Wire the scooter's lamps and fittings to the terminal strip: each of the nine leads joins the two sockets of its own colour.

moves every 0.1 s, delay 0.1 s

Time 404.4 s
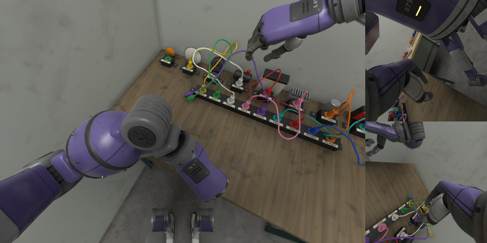C563 R545564326502594535401498511014t515527624i515568626m506543574r490540566e622527258 L518599262538591516444508583015t515474624i515433626m506456575r490460566e427593262 E500562

R472508503495519504500
R472509503495518504500e488498522
R474510503495518504500t500502500i500497500
R474512503495518504500t500503500i500495499
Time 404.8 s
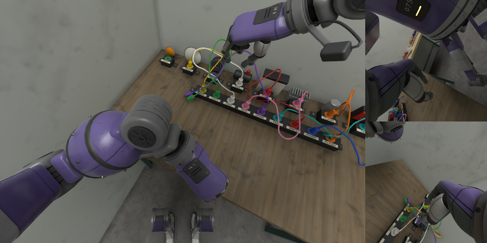C563 R533568327506596526407495538014t515527624i515567626m506543574r490540566e617527267 L518599262538591516444508583015t515474624i515433626m506456575r490460566e427593262 E500562

R475514504495518504500t501515496i502484495m500500498r500501498
R477514504494518504500t501500500i500499500m500500501r500500501
R477515504494518504500t501509497i501491497m500500499r500500499
R478517504494518504500t500494502i499507502m500500501r500500501
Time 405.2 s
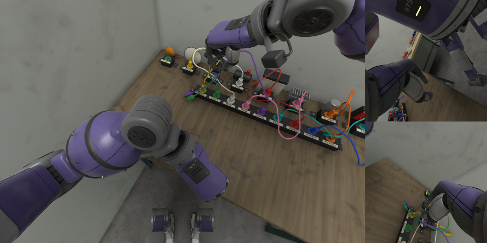C563 R523574328506598516421495561002t516534623i516559624m506543574r490540565e610529277 L518599262538591516444508583015t515474624i515433626m506456575r490460566e427593262 E500562

R480519504494518504500t500503499i500497499m500500499r500500499
R481522504494518505500t499494502i499507502m500500501r500500501
R482524504495517505500e481514515
R483529504494518506500e481517513
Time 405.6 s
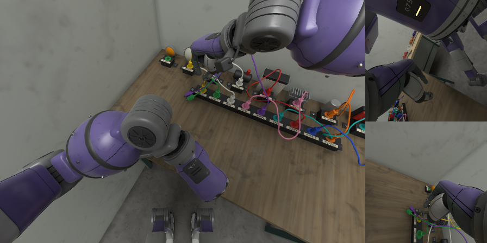C563 R514583329503600506440496580004t515533623i516560624m506543574r490540565e601534286 L518599262538591516444508583015t515474624i515433626m506456575r490460566e427593262 E500562

R484533504495517506500
R486542503495515505500
R489546502496511504500
R493544501498507503500e489524500
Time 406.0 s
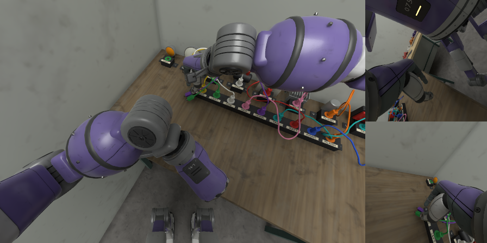C563 R507598331496600499461500592009t515530624i515563625m506543574r490540566e593544290 L518599262538591516444508583015t515474624i515433626m506456575r490460566e427593262 E500562

R497533501e494516498
R499518500500500500500
hold
hold
